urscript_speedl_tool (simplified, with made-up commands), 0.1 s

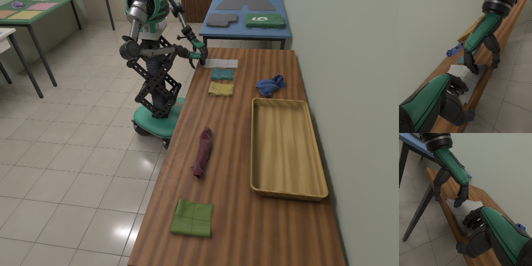R -43 892 1735, 22 97 13, 84 -26 48, 44, tips 15 17 125, 21 76 126, 4 76 125, -13 77 122, -27 79 109. L -24 891 1843, 17 97 -17, -68 24 69, 45, tips 15 -17 124, 21 -77 125, 4 -77 125, -12 -78 122, -28 -79 110. Base. Camera 1680, -2 66 75, 100 3 0

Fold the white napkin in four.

right: speedl(in_tool([0.021, -0.017, -0.011, -0.13, 0.03, 0.00]), a=5)
right: rq_move(141)
right: set_thumb([-0.002, 0.020, 0.000])
right: set_index([0.000, -0.011, 0.000])
right: set_middle([0.000, 0.000, 0.000])
right: set_ring([0.000, -0.022, 0.000])
right: set_little([-0.001, -0.017, 0.000])
left: speedl(in_tool([0.018, 0.013, -0.003, 0.22, 0.02, 0.00]), a=5)
left: rq_move(140)
left: set_thumb([0.000, 0.000, 0.000])
left: set_index([0.000, 0.013, 0.000])
left: set_middle([0.000, 0.016, 0.000])
left: set_ring([0.000, 0.022, 0.000])
left: set_little([0.000, 0.000, 0.000])
set_base([0.000, 0.000, 0.00])
